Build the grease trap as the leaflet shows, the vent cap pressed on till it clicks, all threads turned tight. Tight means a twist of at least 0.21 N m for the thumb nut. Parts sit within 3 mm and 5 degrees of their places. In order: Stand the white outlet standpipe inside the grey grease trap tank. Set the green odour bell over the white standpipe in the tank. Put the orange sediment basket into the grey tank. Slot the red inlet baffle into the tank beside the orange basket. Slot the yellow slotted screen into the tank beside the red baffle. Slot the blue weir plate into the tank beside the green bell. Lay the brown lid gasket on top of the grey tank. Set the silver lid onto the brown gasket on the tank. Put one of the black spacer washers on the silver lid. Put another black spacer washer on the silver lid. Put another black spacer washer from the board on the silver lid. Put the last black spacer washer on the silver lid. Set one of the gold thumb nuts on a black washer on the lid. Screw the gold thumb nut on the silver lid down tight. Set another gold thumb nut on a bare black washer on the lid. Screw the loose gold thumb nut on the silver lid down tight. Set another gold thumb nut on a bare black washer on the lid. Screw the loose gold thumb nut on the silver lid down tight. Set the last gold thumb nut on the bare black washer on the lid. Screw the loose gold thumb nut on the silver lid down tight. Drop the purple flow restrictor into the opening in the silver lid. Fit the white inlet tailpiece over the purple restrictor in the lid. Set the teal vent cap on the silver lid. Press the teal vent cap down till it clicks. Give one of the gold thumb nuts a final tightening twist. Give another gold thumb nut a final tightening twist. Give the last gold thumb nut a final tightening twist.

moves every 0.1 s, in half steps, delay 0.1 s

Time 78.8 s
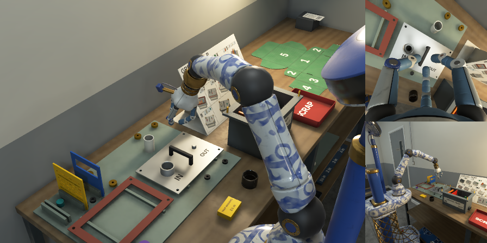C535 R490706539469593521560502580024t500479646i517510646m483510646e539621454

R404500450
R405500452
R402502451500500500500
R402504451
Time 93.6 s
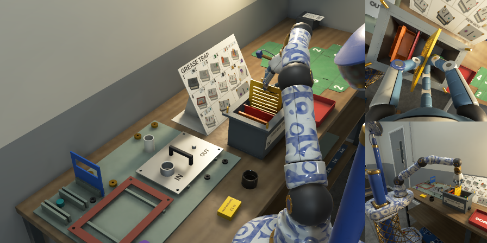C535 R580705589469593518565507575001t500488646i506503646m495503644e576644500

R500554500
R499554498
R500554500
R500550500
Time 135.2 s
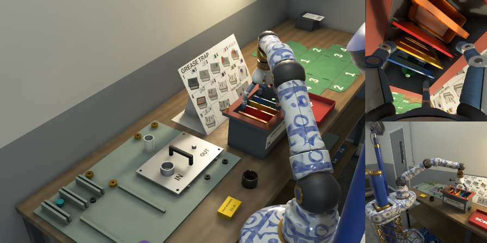C535 R575721590500600497421502561130t500427647i563536647m437537647e575648511

Rt500500499i501501500m499501500
Rt500496498i507504498
Rt500493498
hold
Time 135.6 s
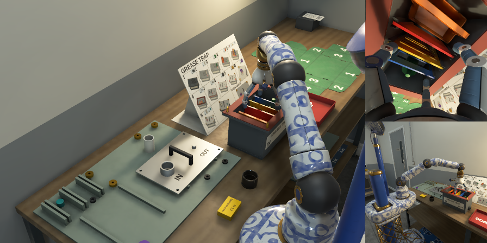C535 R575721590500600497421502561125t500428647i560535648m440535648e575648511

R500496500t500506500i499499499m500499499
R500474500t500512500i493496500m506496499
R494450499500502500500t500514500i490494500m509494500
R476446487500514500500t500509500i489494500m510494500
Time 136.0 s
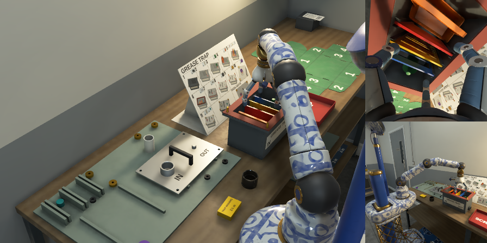C535 R575717590500600497421502561116t500436646i558534647m442534647e575647511

R456456475500526500500i490494500m511494500
R442468465500532500500t500502500i490494500m510494500
R437480461500536500500t500504500i489494500m510494500
R434486461500538500500t500506500i490494500m511494500
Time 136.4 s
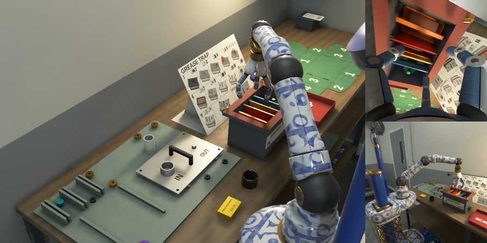C535 R565709585499600498435501576092t500443647i545526647m454526647e571641506

R434488461500536500500t500508500i490494500m511494500
R435490462500536500500t500508500i490494500m511494500
R435492462497538500500t500509500i490494500m511494500
R435492462497538500500t500512500i490494500m511494500
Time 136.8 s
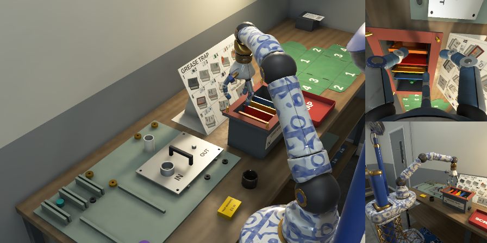C535 R551706576499600499459501591067t500452647i533519647m467519647e563635498

R435494462500538500500t500512500i490494500m511494500
R435496460500538500500t500512500i496497500m505497500
R434500461500536500500t500512500i495497500m504497500
R435506462500536500500t500503500i498499500
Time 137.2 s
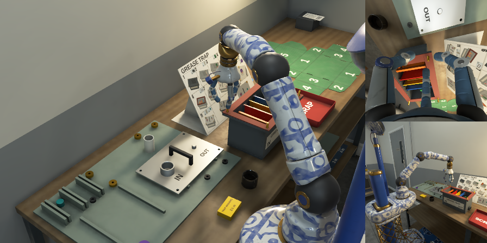C535 R536705568499600499486501599041t500467647i524513647m477513647e557631491

R435512462500538500500t500505498i489494496m511494496
R434522461500538500500t500502500i499499500m501500500
R435532462500538500500t500504501
R434546461500538500500t500503501
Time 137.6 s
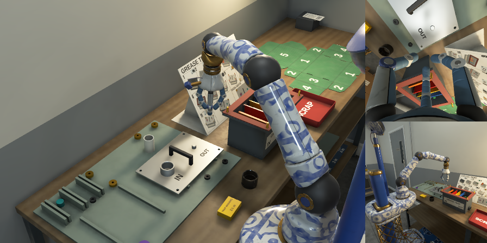C535 R522709560500600499514501599029t500473646i518510646m482510646e550630486

R434554461500538500500t500504499i495497498m505497498
R434558461500538500500t500501500i500501500m499500500
R435560462501538502500
R435562462501536502500i503502501
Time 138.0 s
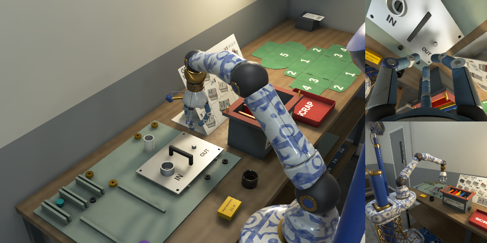C535 R508721552500600500542500591028t500476646i518510646m482511646e542633482

R442562465500532500500
R462558477500522500500
R487550492
R499530498500502503500
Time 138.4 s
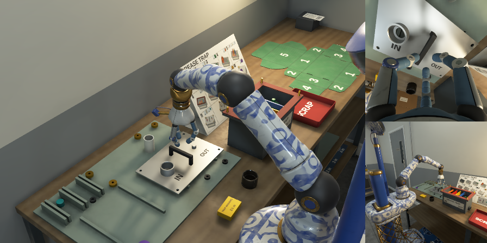C535 R498734546500600500559500581032t500476647i520512646m479512646e533638479

R500510500
hold
hold
R500512500
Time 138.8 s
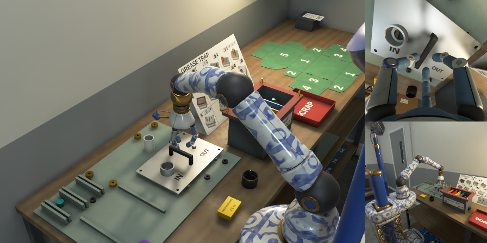C535 R498737546499600500559501580032t500476647i520512646m479512646e533640480

R502526499502500499500
R500532500
R500528500
R500522500
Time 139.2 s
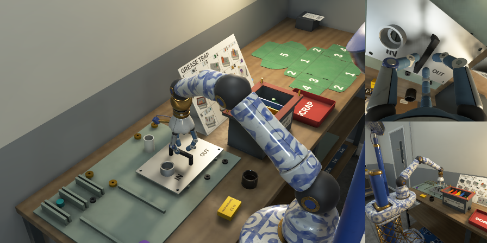C535 R498742545500600500559500581032t500476647i520512646m479512646e531641481

R500518500
R502512499
hold
hold
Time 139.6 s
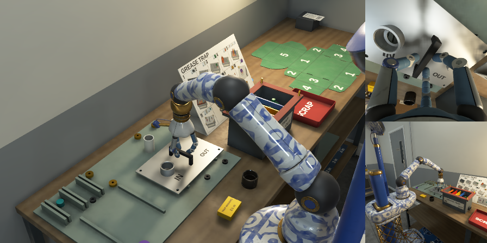C535 R498745545500600500559500581032t500476647i520512646m479512646e531643482

hold
Rt500503500i498499500m502499500
Rt500506500i496498500m504498500
Rm504498500
Rt500506500i496498500m504498500
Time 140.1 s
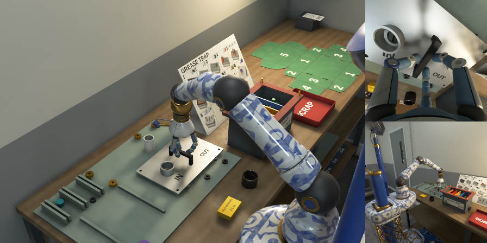C535 R498745545500600500559500581027t500479647i519511646m481511647e531643482

Rt500506500i496498500m504498500
Rt500501500i496497500m504497500
Ri496497500m499500500
Ri495496500
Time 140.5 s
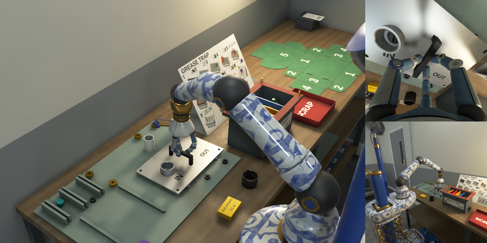C535 R498745545500600500559500581020t500483648i515510647m484510647e531643482

Ri495496499m499500499
Rt500503499i498498499m501499500
Rt500510496i490493494m511494495
Rt500518491i481488487m520488489
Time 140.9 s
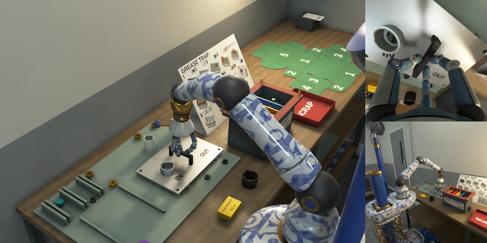C535 R498745545500600500559500580019t500481648i512508648m484510647e531643482

Rt500523488i476484482m523486484
Rt500522487i483484485m516487488
Ri486484487m512487490
Rt500521488m512486490
Ri487483487
hold
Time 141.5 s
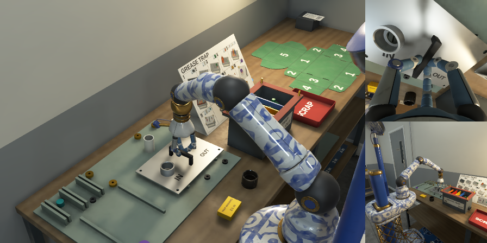C535 R498746545500600500559500581008t500483647i505507644m493507643e531643482

Ri488482487m511485490
R500496500
hold
Rt500522488i489482488m510485491
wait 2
R500474500i490481488m509485491e498492490
R500450497
R505422489
R510396483t500524486i491481489m508485492
